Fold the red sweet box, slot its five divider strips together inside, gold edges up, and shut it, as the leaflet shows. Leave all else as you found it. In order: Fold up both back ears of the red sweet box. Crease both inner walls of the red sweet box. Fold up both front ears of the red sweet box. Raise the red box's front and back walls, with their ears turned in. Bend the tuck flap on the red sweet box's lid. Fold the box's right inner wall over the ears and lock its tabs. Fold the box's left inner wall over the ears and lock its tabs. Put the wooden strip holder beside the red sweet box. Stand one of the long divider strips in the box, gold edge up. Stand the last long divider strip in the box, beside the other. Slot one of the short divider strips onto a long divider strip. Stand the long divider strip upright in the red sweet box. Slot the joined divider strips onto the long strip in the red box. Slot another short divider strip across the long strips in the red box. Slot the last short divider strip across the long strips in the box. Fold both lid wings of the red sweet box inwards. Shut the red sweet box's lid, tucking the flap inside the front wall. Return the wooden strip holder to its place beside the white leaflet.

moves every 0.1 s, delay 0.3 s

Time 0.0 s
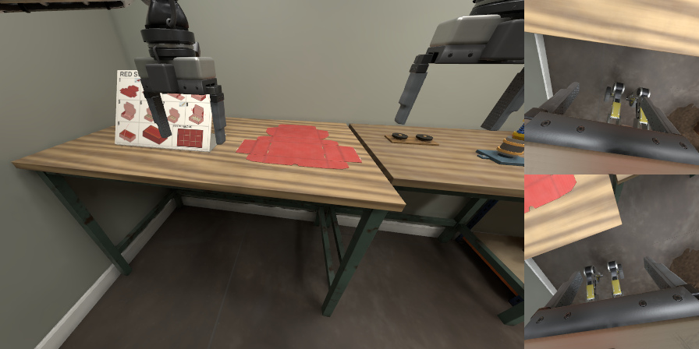C534 R572523318500600500596500473110e591483250 L466533329501600500596499473110e407490288 E516533

hold
R500498500 L500498500
R500493500e500493500 L500493500e500493500
R500486500e500485500 L500486500e500486500
R500481500e500481500 L500481500e500481500
R500476500e499480501 L500477500e501479500
R500475500e498479501 L500475500e501478500
R500478500e499479500 L500477500e500479500
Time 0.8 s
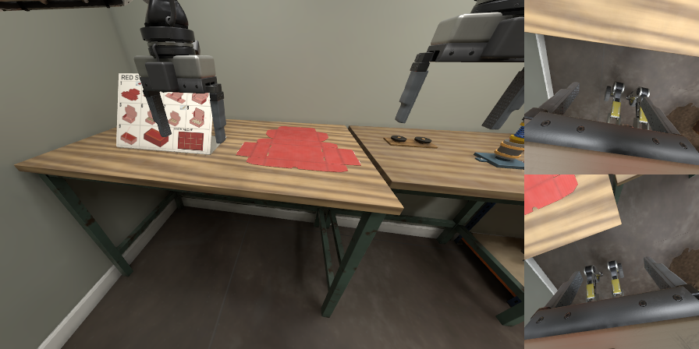C534 R572523318500600500596500473110e591483250 L466532329501600500596499473110e408490288 E516533

R500480500e500480500 L500480500e500480500
R500480500e500480500 L500481500e500480500
R500480500e500480500 L500480500e500480500
R500481500e500480500 L500480500e500480500
R500481500e500480500 L500481500e500480500
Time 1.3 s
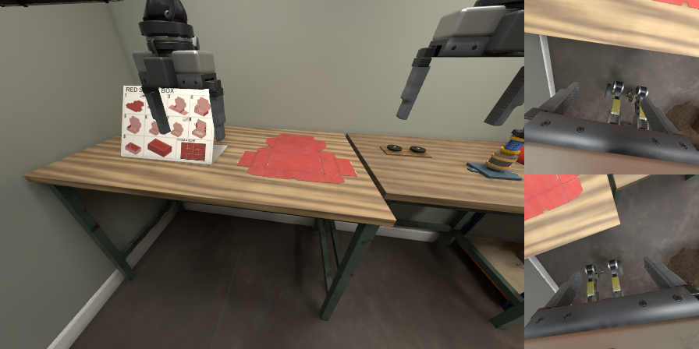C534 R572521318500600500596500473110e590483250 L466531329501600500596499473110e408490288 E516533

R500481500e500480500 L500481500e500480500
R500481500e501480500 L500481500e500480500
R500480500e501480500 L500480500e500480500
R500481500e501480500 L500481500e499481500
R500485500e502481499 L500485500e499482501
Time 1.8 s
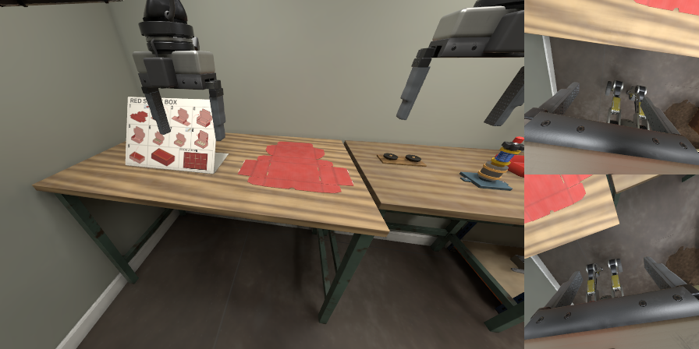C534 R572522318500600500596500473110e591483250 L466531329501600500596499473110e408490288 E516533

R500492500e502487499 L500492500e499487501
hold
hold
hold
hold
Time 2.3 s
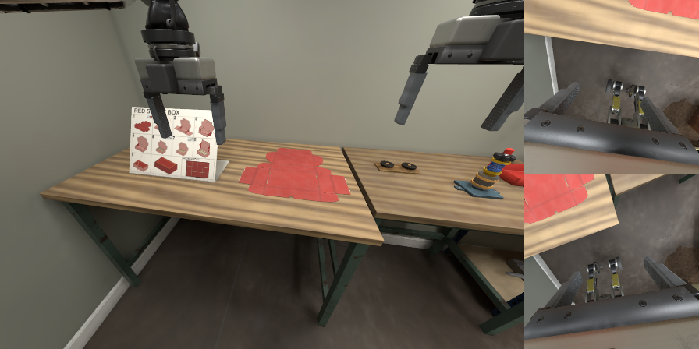C534 R572524318500600500596499473110e591483250 L466533329501600500596499473110e407490288 E516533

hold
B507500506
B519500517
B533501529
B545502539
R499501502 L499501502 B554502546
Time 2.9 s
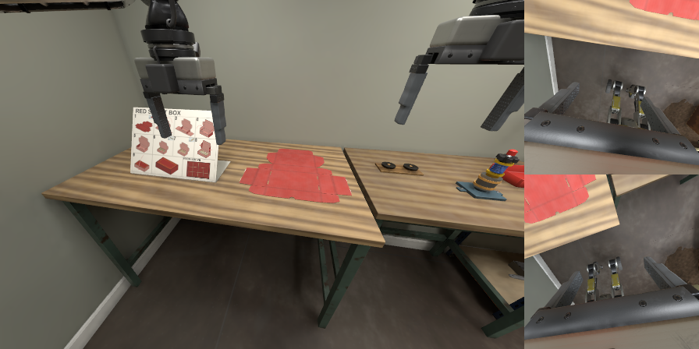C533 R572523318500600500596500473110e591483251 L466533329501600501596500473110e408490289 E516533

B558502550
B558503550
B555503547
R499499500 B547502541
B536501532
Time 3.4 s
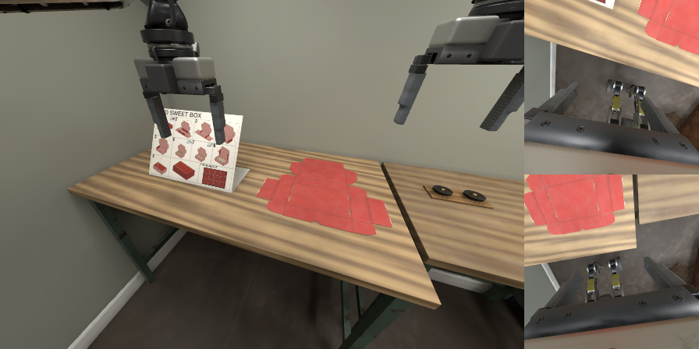C534 R572523318500600500596500473110e591483245 L466533329501600500596499473110e408490287 E516533

B523500521
R500499497 B510500507
R501499497 L501499498 B509500489
B521500471
B534499457
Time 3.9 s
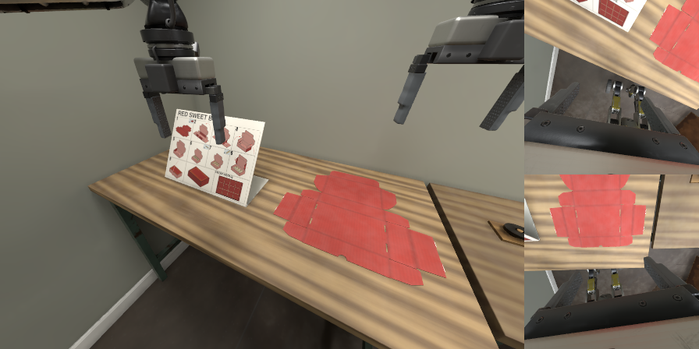C534 R572523318500600499596499473110e591483250 L466533329501600500596499473110e407490288 E516533

R503503504 B538498454
L501500501 B532499463
B516500482
R497498499 L498499498
hold
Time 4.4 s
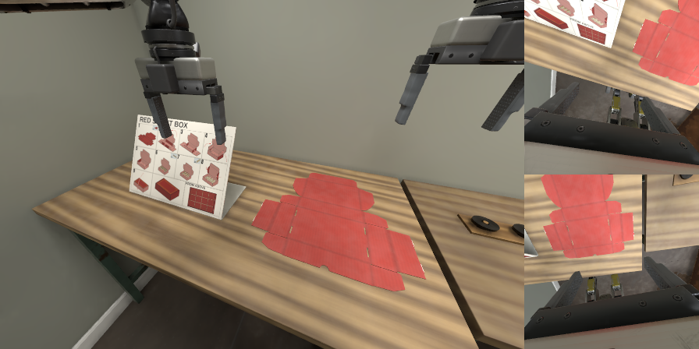C534 R572524318500600499596500473110e591483249 L466533329500600500596500473110e407490288 E516533

R499499499
hold
hold
hold
hold
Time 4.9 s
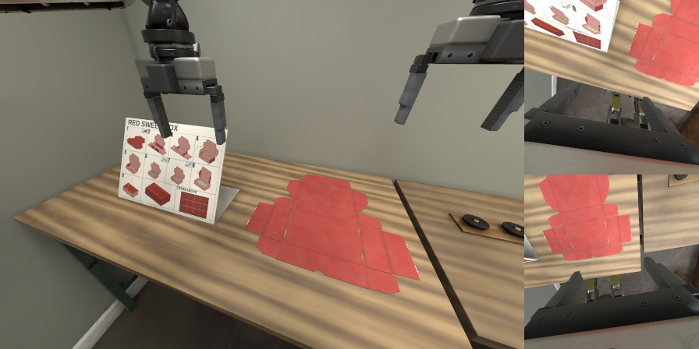C534 R572523318500600500596500473110e591483250 L466533329501600500596500473110e407490288 E516533

L500500500
hold
E499500
E486506
E460516
E433526
E420531
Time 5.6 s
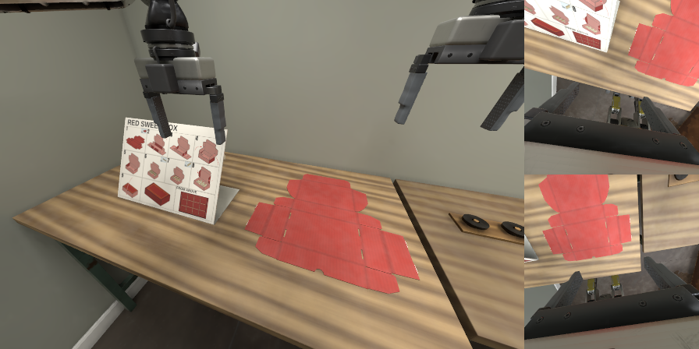C534 R571523319500600500597500474110e591483251 L465533329501600500597499474110e407490287 E515533

E429528
E455518
hold
hold
hold
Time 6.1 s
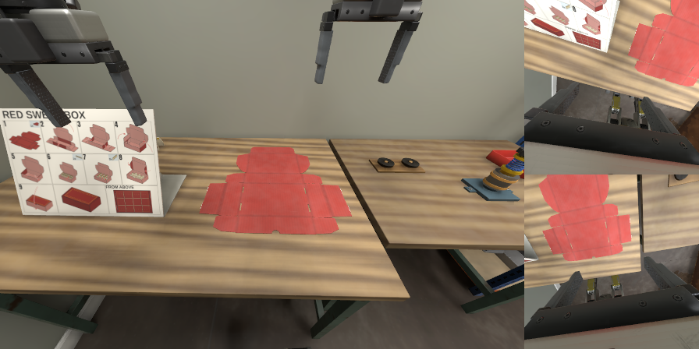C542 R535520339500600500600500508110e577480282 L432530312501600500600499508110e391487253 E495541

hold
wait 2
R502511504 L503510508
R505525509 L507521517
R509539515e511518512 L511533527
R510548518500501500460e512523516 L513542534500501500460
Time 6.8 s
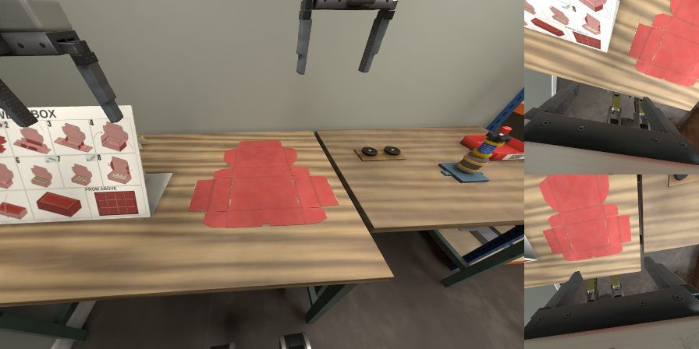C542 R532520340500600500599500511110e575480284 L430529310500600500599499511110e391487250 E494542

R511552520500501500460e511527517 L513546537500501500460
R511551521500501500460e510530518 L512546537500501500460
R511551521500501500460e506528516 L512546537500501501460
R512551522501502500460 L513546537501501501460
R512551522501502499470e501530515 L513546537501502500465e519530534
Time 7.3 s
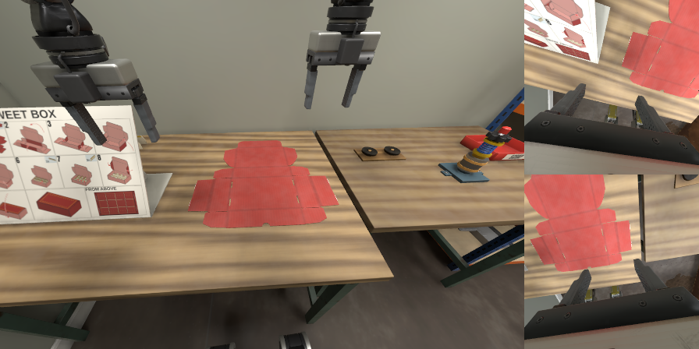C542 R537544349501600499599499510065e582493293 L436550327500600500599500510065e399492268 E494542

R511551521e499533515 L513545537e519537534
R511552521500501500500 L513546537500501500500
R511551521500501500500 L514546537501501501500
R510551521 L515545537501502501500
R509549520501501499500 L515543536
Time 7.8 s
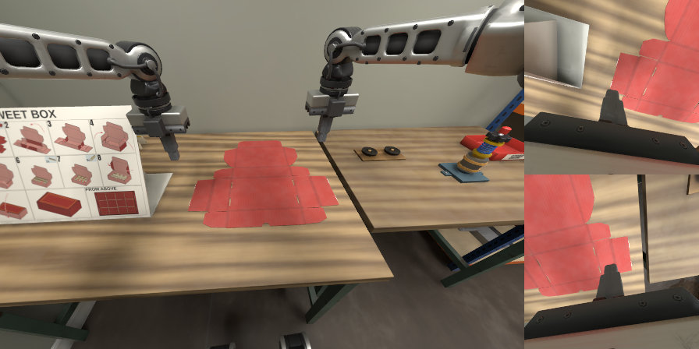C542 R543572361501600500600499507000e581510302 L443576347499600499600501508000e411509287 E494542

R508541516 L513535530
R506529511501501500500 L509525521501501500500
R503514505 L505512511
hold
hold
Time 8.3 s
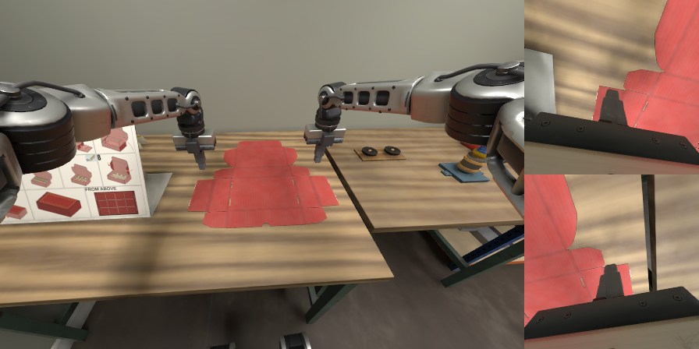C542 R548598371502600500600498506000e575525307 L451598365498600499600502506000e433530298 E494542

hold
R497511499 L501511500
R494521497 L502521499
R495520498 L502521499
R498512499 L501512500
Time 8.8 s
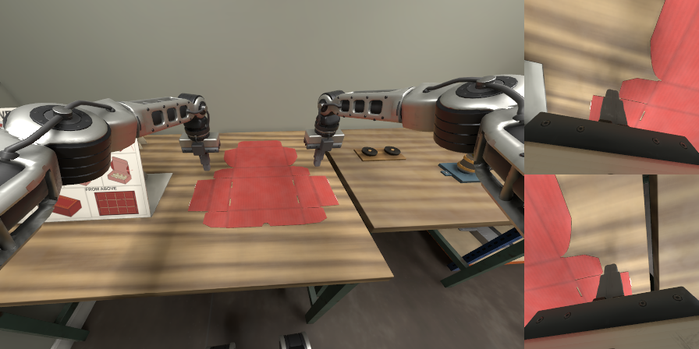C542 R549600372502600501600498505000e575527307 L451600367498600500600502505000e436533298 E494542

R499506500 L501505500
hold
hold
R497501500 L503502500
R495501500 L505501500
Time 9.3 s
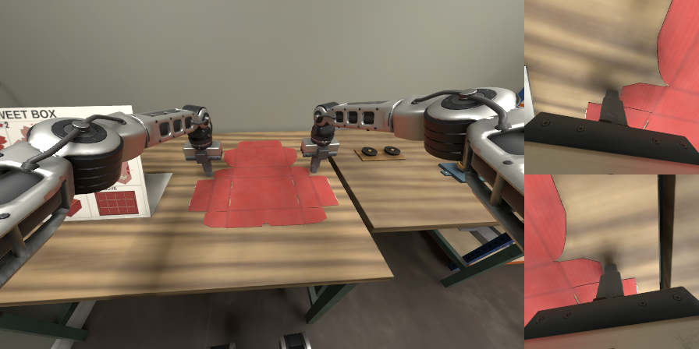C542 R547608371502600501600498505000e573530308 L452607367498600500600502505000e437536298 E494542

R494501500 L507501501
R495501499 L507501500
R496501496 L504501497
R498501492e506493498 L503501492
R499501485 L503501484
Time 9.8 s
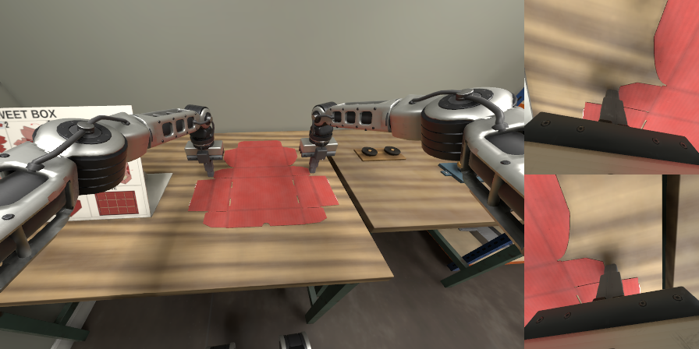C542 R546607371502600501600498505000e573530308 L454607367498600500600502505000e439537298 E494542

R499501478 L504501478
R500501473e525495491 L505501472
R500501470 L505501468e474477492
R500501469499499501500 L505501466499499499500e477478491
R500501469 L505501466e479484491
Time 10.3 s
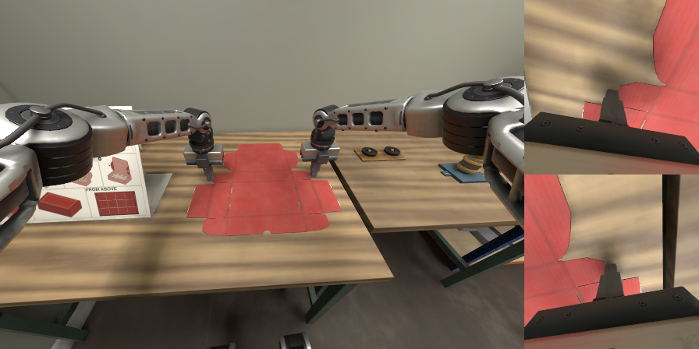C542 R546608363502600501600498505000e581526305 L454607358498600500600502505000e426529296 E494542

R500501471 L505501469
R500501475 L505501474
R500501482 L504501481
R499501488 L504501487
R498501493 L503501493
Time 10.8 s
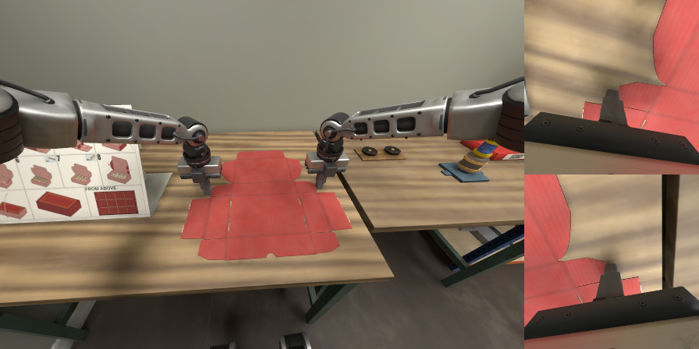C542 R547607348502600501600498506000e591522300 L456607343498600500600502506000e416520292 E494542

hold
R498501498499499501500
hold
hold
R498499499 L503500500
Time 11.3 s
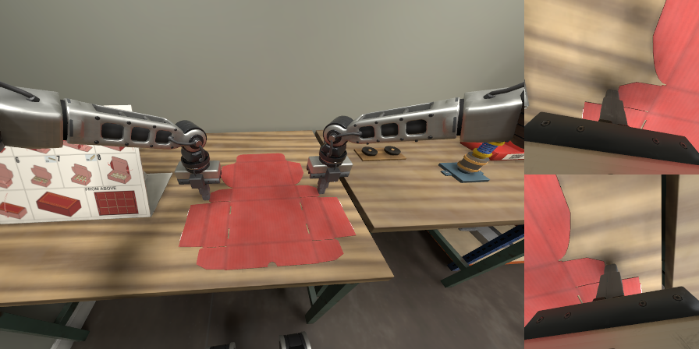C542 R548607345502600501600498506000e593521299 L456607339498600500600502506000e415519291 E494542

R497497500 L503498500
R496492501 L504492501
R495486500 L505486501
R493481499500500501500 L508481501
R490479499 L511479500
R486480499 L514480500
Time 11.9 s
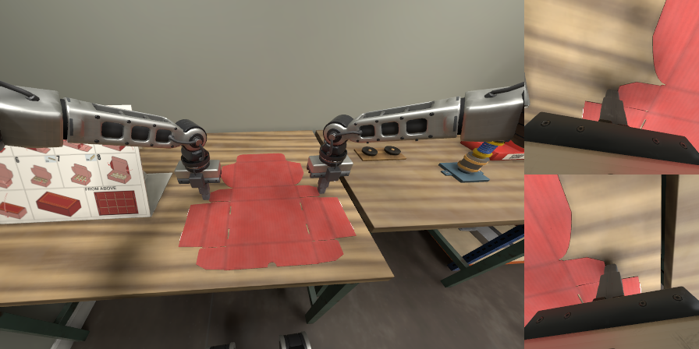C542 R547605345502600500600498506000e593520298 L456605340498600499600502506000e415517291 E494542

R486484500500500502500 L514483500500500498500
R501496501500500509500 L499496500501500492500
R517510501499500516500 L483511499501500485500
R517521501499500518500 L483521499501500481500e464521486
R507524501499500517500 L493524499501500482500
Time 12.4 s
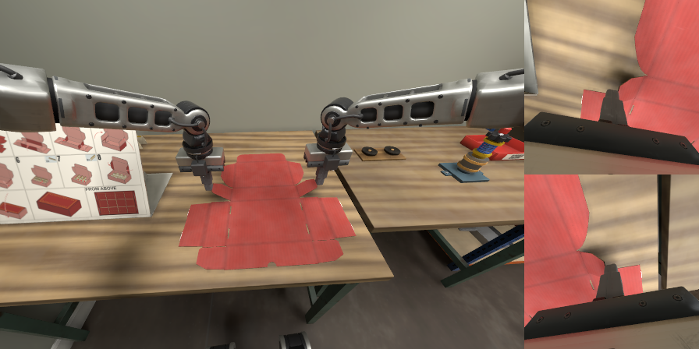C542 R543595345500600500600500506000e594518297 L461595340500600500600500506000e414514290 E494542

R502516501500500511500 L499516500501500490500
hold
R500499500500500500500 L500499500500500499500
hold
R499500500
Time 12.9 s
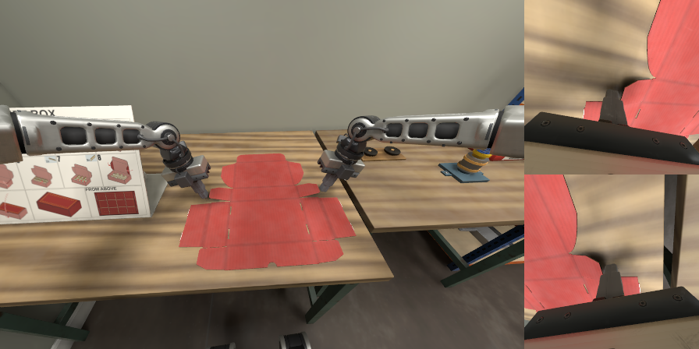C542 R548605345474596499596526506000e603527291 L455605339526597502596474506000e402523285 E494542

R499501500500500501500 L501501500500500499500
R495506500499500508500 L506506500501500493500
R490510500499500515500 L510510501501500485500
R490502500499500518500 L511502501501500482500
R489491500499500517500 L511492501501500483500
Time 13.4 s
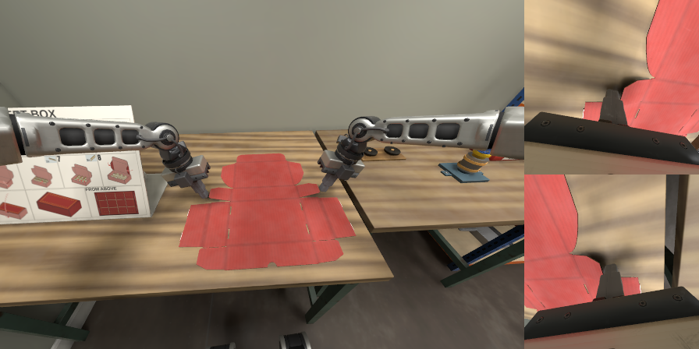C542 R548605345472596498596528506000e604528291 L456605340528596502596472506000e401525285 E494542

R488485500499500513500 L513486502501500487500
R486483499500500507500e502496500 L515483501501500493500
R484483498e497490502 L516483501
R482485498 L517485501
R482489499500500498500 L518489501499500502500
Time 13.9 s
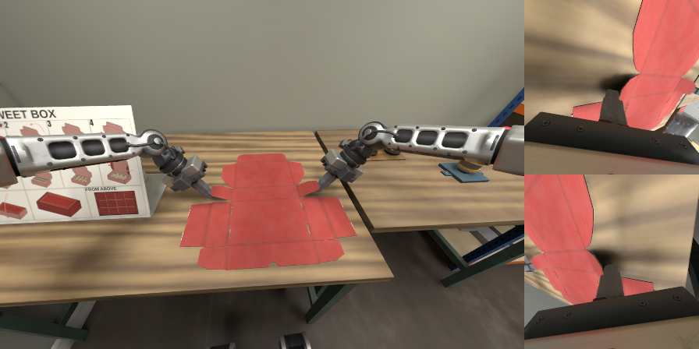C542 R542602345447585497584553505000e607532288 L462602340553585503584447505000e396532281 E494542

R481492499500500495500 L519492501499500505500
R480496499500500494500 L519497501500500506500
R479500499500500495500 L520500502500500505500
R480504499500500495500 L520504502500500505500e521491512
R481507499501500495500 L519507502500500505500
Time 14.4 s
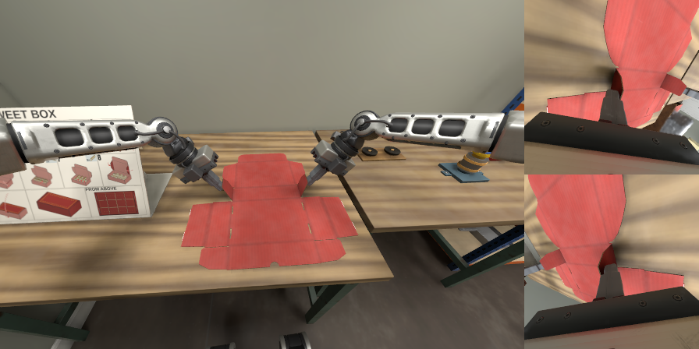C542 R532596344450587497587550505000e602528293 L472596341550587503586450506000e402527286 E494542

R482510499501500497500 L517510501500500504500
R483512499500500498500 L516512501
R486513499 L514513501
R489512499 L511512501
R492510499 L508510500
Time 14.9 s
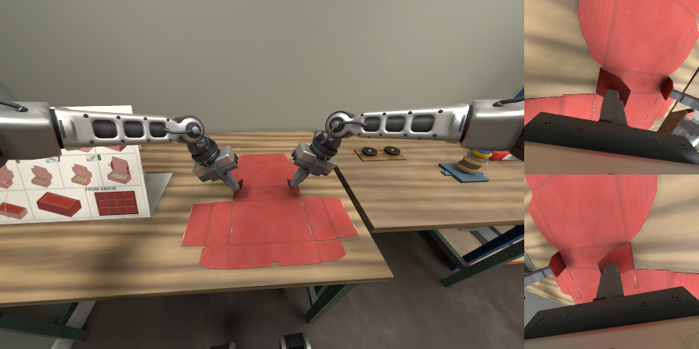C542 R521599344457590498590543506000e594527299 L482599341542591503590458505000e412525291 E494542

R495508500 L506507500
R497505500 L503504500
hold
hold
R505490500 L497489500500500501500
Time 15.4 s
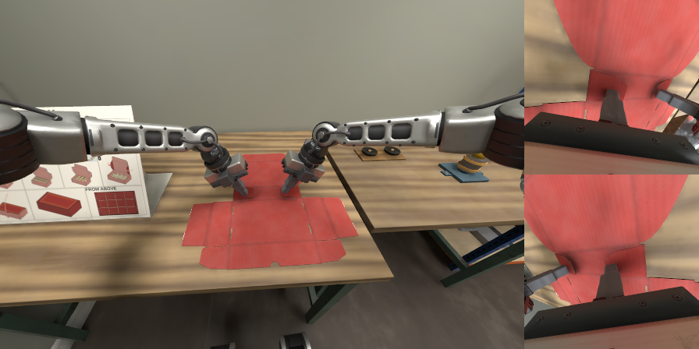C542 R517605344458591497591542506000e591529301 L487605342542591503590457506000e416528293 E494542

R512477500500500498500e508484494 L492475500499500503500
R525464500501500493500e510474491 L480463498499500509500
R538461499501500487500e514471486 L468460493499500514500
R548470491501500483500e516473483 L458470483499500517500
R554483482501500481500 L451485474499500518500
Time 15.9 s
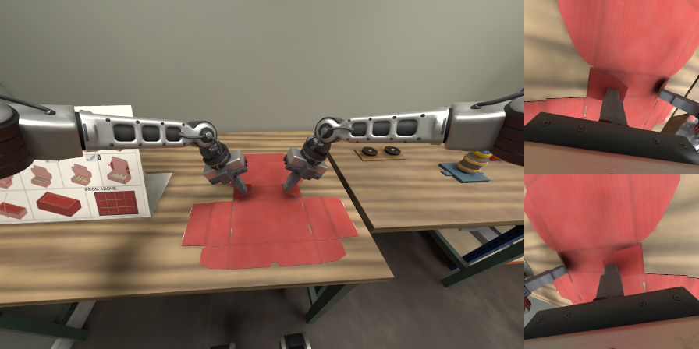C542 R520598343460592498592540506000e594523298 L484597341539592502592461506000e414521291 E494542

R556498475500500483500 L450500468499500516500e480478481
R554510471500500487500e530504473 L453511466499500513500
R551521470500500489500e531515472 L456520465498500510500e471503481
R545526472500500491500e528521473 L460526468499500508500e469517483
R534525479500500494500e520521479 L469526476499500506500e476520488
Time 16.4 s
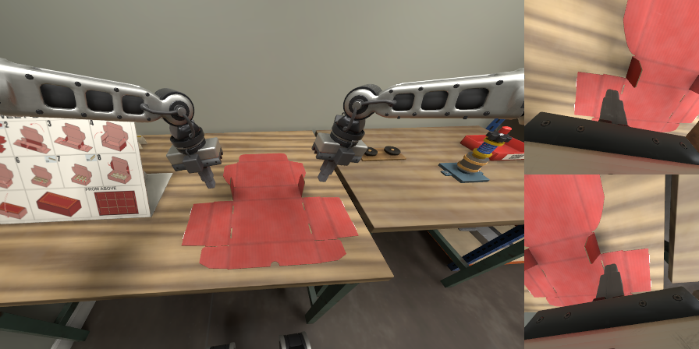C542 R545587337487599500599513506000e603514289 L462587331512599501599488506000e407508284 E494542

R523521487500500496500 L480521485499500504500e484518492
R512513495 L490512493e492510496
Le497505499
R500500500
hold
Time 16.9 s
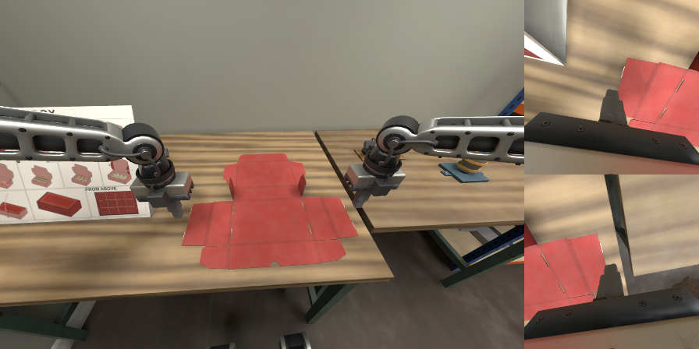C542 R567600323501600500600499506000e616524276 L443600316498600500600502506000e392515275 E494542

R499502500 L501502501
R498511500 L503511501
R497519499500501500500 L504519501500501500500
R497517499 L503518501
R498511499 L502511501
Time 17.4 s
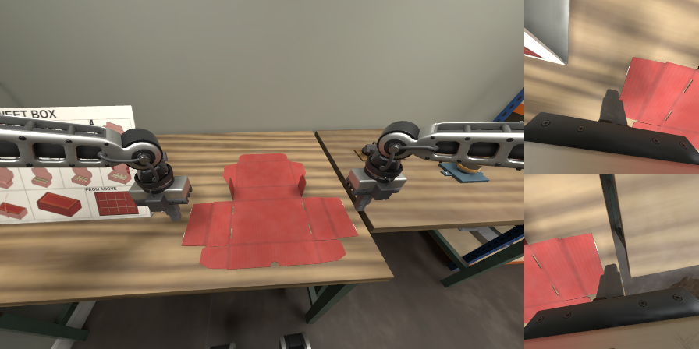C542 R567601324501600500600499506000e616524277 L443601316498600500600502506000e393516276 E494542

R497505499 L503504501
R495501500 L505501501
R494501500 L506501501
R494500500 L506501500
R496499499 L504499500
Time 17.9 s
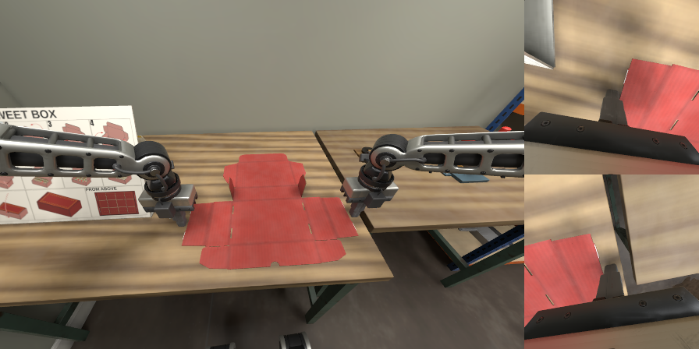C542 R565608323502600500600498505000e614526279 L445607317498600500600502506000e395519279 E494542

R498497500500500500500 L503497500
R498494500500500497500 L503494500500500502500
R497491500501500495500 L503491500500500505500
R496488500501500492500 L504488500500500508500
R495486500500500490500 L506486500500500510500e520485511
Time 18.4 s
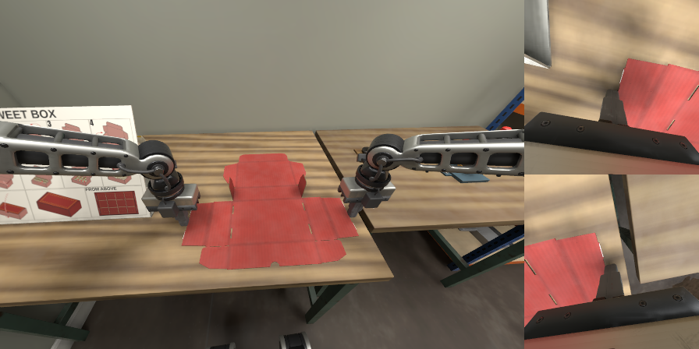C542 R564607323503600500600497505000e613525280 L446607317497600500600503506000e396518280 E494542

R493486500500500490500 L507486500499500510500e524485512
R492486499501500490500 L508486501499500510500e523488511
R490487499501499489500 L509487501499500511500
R489487500501499489500 L510487501500500511500
R488489500501500490500 L512489500500500511500
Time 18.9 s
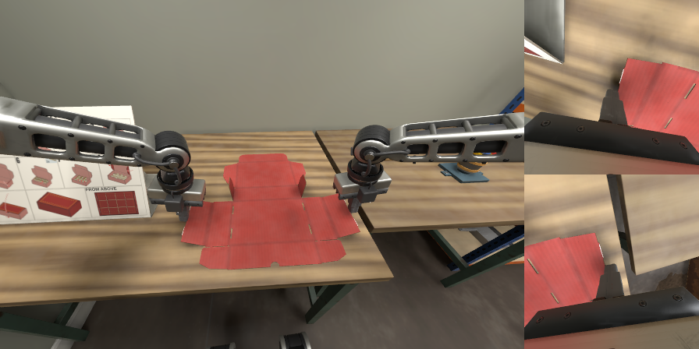C542 R562600323521598501598479505000e607520287 L448600317479598498598521506000e406511285 E494542

R491490500500500492500 L510490500500500509500
R503493500499500501500 L498493500500500499500
R513496501500500510500 L486496499500500490500
R511498500501500509500 L487498499500500491500
hold
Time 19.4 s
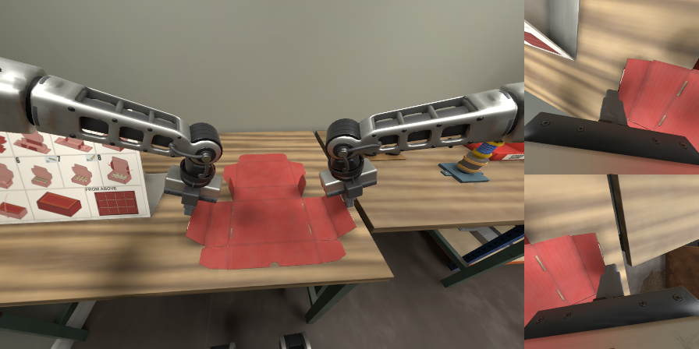C542 R558594323538592502592462506000e600516292 L452594317462592498592538505000e415508288 E494542

R501500501
hold
R501500498499500501500 L500500497500500499500
R501501487499500507500 L501501487501500493500
R500503473499500513500e528508471 L502503474501500486500
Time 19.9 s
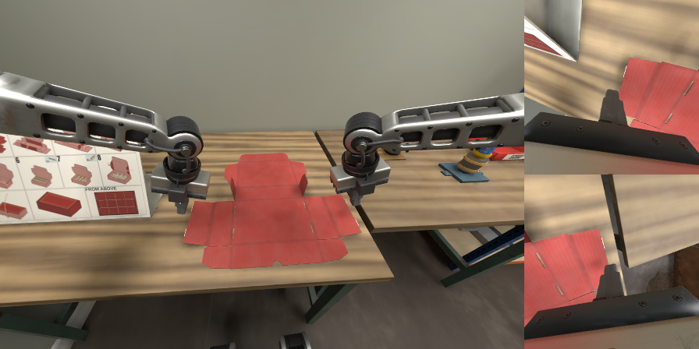C542 R562594323529596502596471505000e605517288 L448593317471596498596529506000e409508285 E494542

R495507458499500517500e532511462 L509507459501500482500
R488511450499500518500e531518459 L518511451501500482500
R484514460499500512500e517519477 L522514462501500489500
R483514476e501510501 L520514478
R489509490e497504507 L512510491
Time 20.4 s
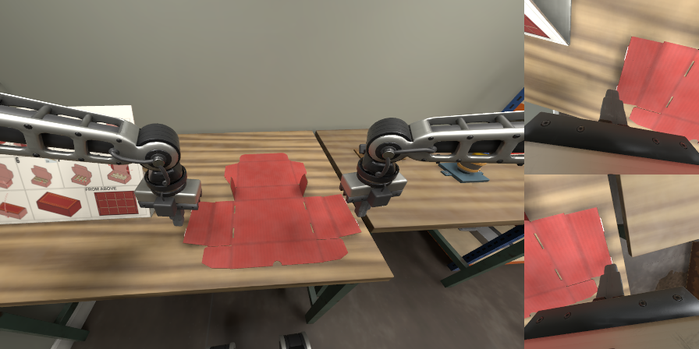C542 R561595312512599501599488506000e615520277 L450595306489599499599511506000e397510278 E494542

R496503497
hold
hold
hold
hold
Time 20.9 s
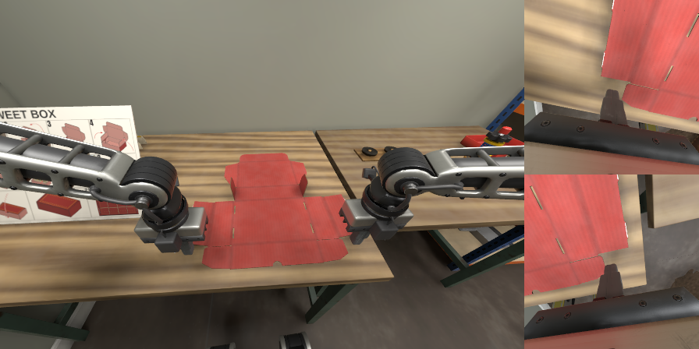C542 R555600299501600500600499506000e618526273 L458601294498600500600502506000e396513278 E494542

R501511501 L505510500
R502520502500499500500 L510520500500499500500
R501518502 L508519500
R500511501 L503511500
R497505500 L502504500
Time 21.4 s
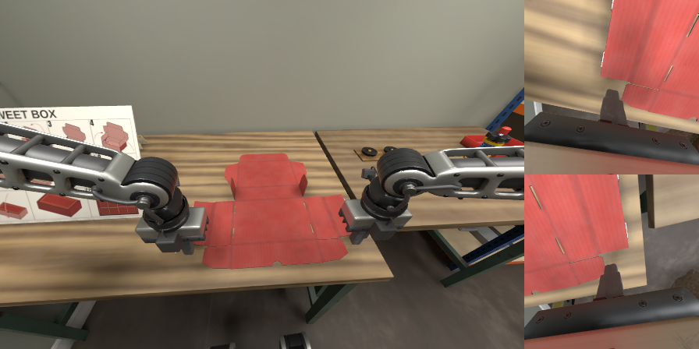C542 R555604300501600500600499506000e618527274 L459604294498600500600502506000e399515281 E494542

R496501500 L504501500
R494501500 L506501500e506498504
R493501499 L507501501e506498504
R495499499 L505500501e503499502
R497497499 L503497501e501498500
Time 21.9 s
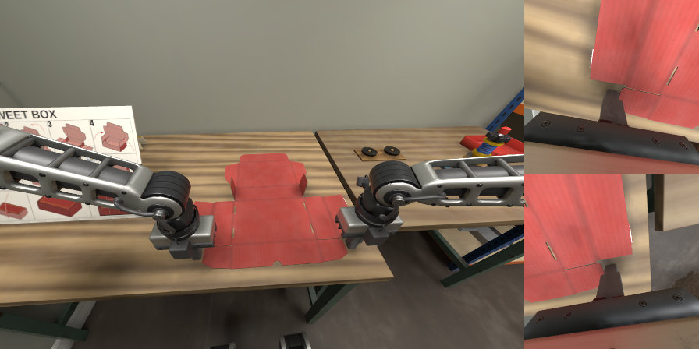C542 R554608300502600500600498507000e617528276 L461608294498600500600502507000e401517283 E494542

R496492500 L504492501
R495486500 L505486500
R493482499 L507482501
R490480499 L510480501
R487480499 L513480501
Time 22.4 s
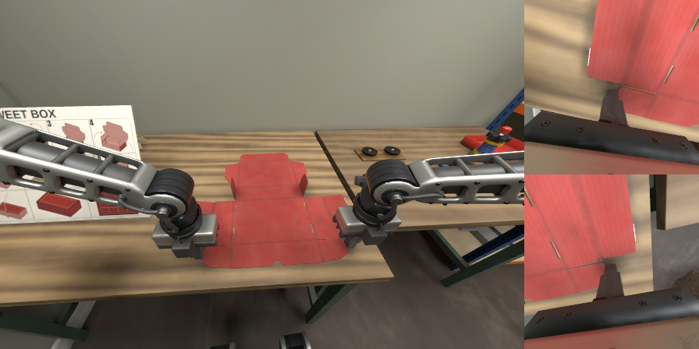C542 R553605300503600500600497506000e616527276 L462605294497600500600503507000e402514283 E494542

R487483499500500502500 L513483501500500497500
R502496500500500509500 L498496500500500491500
R517510501499500515500 L483510499501500485500
R516520501499500518500 L484520498502500482500
R507523501499500517500 L493524499502500483500
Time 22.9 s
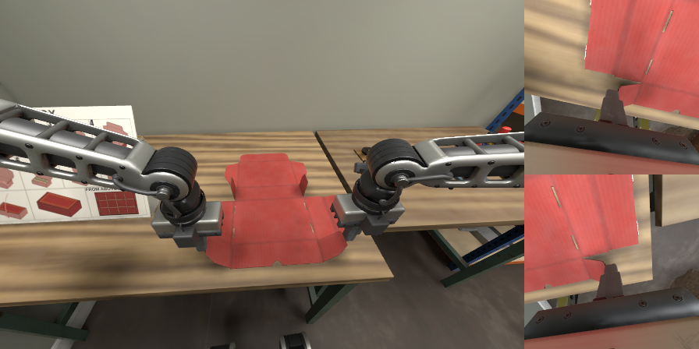C542 R549596300502600500600498506000e615524278 L467596295499600500600501506000e403510283 E494542

R502516501500500510500 L499516500501500489500
L500505501
R500500499500500501500
hold
hold
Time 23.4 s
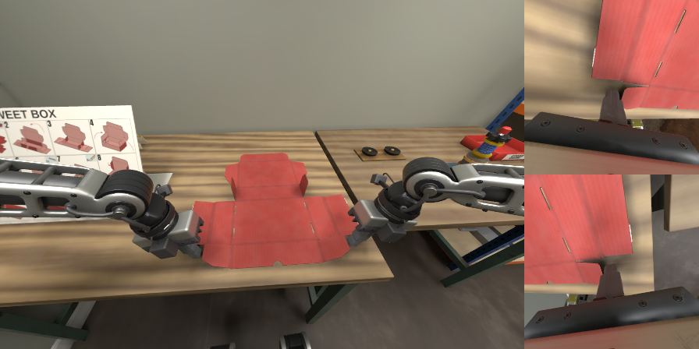C542 R554605300474597499596526506000e625532260 L461605294526596502596474506000e386522270 E494542

R494506500499500507500 L507505500500500493500e497506497
R490509500499500515500 L513509500500500485500e491513491
R490501500499500518500 L512502500501500482500e487515484
R490491499499500518500 L511491500501500482500e485512480
R488486500499500513500 L513486501501500487500e491504488
